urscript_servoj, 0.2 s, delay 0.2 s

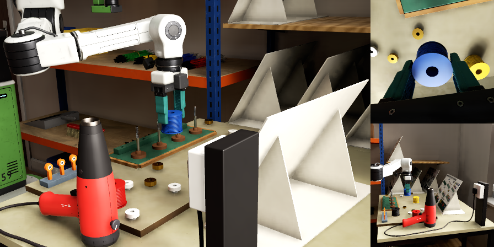R joints 48 83 -84 113 85 -98 64, 841 -1 161, 1 0 -100, 1 100 0, 58. Torso joints 364. Base. Camera 1597 -908 484, -59 76 -28, 79 61 -3
servoj([0.8380, 1.4459, -1.4721, 1.9652, 1.4865, -1.7058, 1.1212])
rq_move(99)
set_torso([0.364])
set_base([0.000, 0.000, 0.0000])

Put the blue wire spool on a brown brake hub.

servoj([1.0053, 1.4923, -1.5009, 2.2974, 1.5591, -1.6727, 1.2954])
rq_move(126)
set_base([0.000, 0.000, 0.0001])
